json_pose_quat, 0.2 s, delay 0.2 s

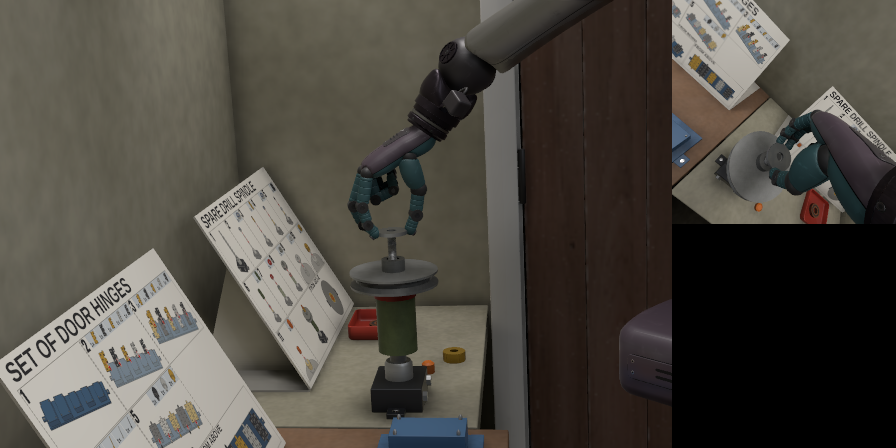R 494 185 249, 0 0 -100, 60 80 0, 34, tips 15 22 124, 24 71 125, 7 71 125, -10 42 56, -22 41 51. Base. Camera -562 1080 559, 78 -59 -21, -61 -79 -7
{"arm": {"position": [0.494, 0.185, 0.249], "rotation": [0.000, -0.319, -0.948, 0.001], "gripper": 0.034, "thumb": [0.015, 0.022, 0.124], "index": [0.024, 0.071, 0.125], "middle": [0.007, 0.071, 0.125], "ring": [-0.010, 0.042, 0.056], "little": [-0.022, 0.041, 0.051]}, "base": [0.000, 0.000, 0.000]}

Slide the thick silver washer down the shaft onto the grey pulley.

{"arm": {"position": [0.494, 0.185, 0.242], "gripper": 0.019, "thumb": [0.016, 0.033, 0.122], "index": [0.023, 0.065, 0.124], "middle": [0.006, 0.066, 0.124], "little": [-0.021, 0.041, 0.052]}}
